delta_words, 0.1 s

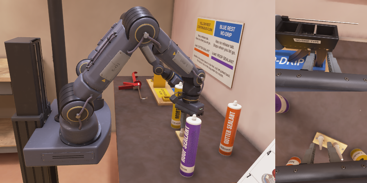R 220 464 815, 0 100 0, -59 0 80, 30. L 315 460 1286, 81 57 10, 12 0 -99, 30. Base. Camera 559, 1 36 93, 100 -4 0

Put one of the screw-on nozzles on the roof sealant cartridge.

R down 26 tipaway 0 L left 19 up 13 near 2 open 9 B500500500
